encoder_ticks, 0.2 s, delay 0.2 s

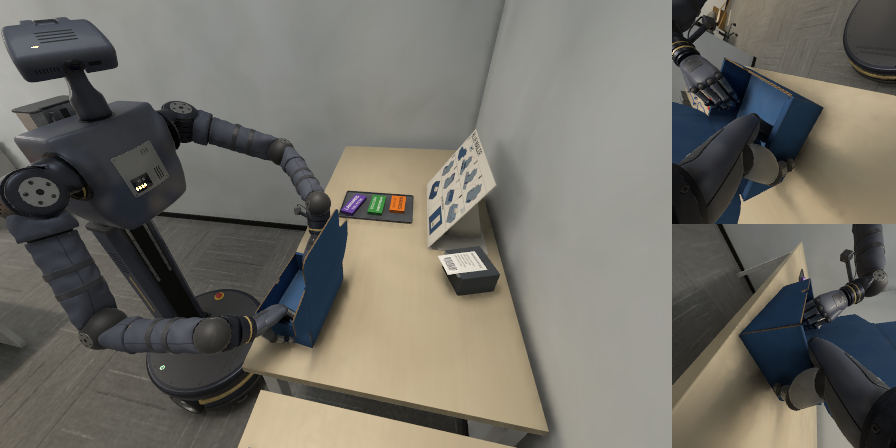R joints 20 18 -10 87 63 -69 -98, 591 -155 24, 57 13 -81, -6 99 11, 4, tips 15 36 123, 19 55 123, 3 54 125, -12 55 121, -28 56 109. L joints 63 26 -77 75 82 -60 -73, 591 77 25, 35 14 -92, 29 92 25, 4, tips 15 -36 124, 21 -58 124, 5 -53 125, -12 -50 120, -27 -56 110. Torso joints 662. Base. Camera 879 -510 721, -29 73 -62, 94 33 -6
2274,2249,1938,3041,2761,1263,931,4,15,36,123,19,55,123,3,54,125,-12,55,121,-28,56,109,2764,2347,1167,2898,2977,1361,1217,4,15,-36,124,21,-58,124,5,-53,125,-12,-50,120,-27,-56,110,662,0,0,2048

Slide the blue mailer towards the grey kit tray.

2270,2251,1944,3041,2762,1270,931,0,18,65,110,20,44,119,4,44,120,-12,50,119,-27,53,109,2767,2334,1167,2879,2981,1355,1203,0,10,-64,110,21,-46,119,5,-43,119,-12,-50,120,-27,-56,110,662,0,0,2048
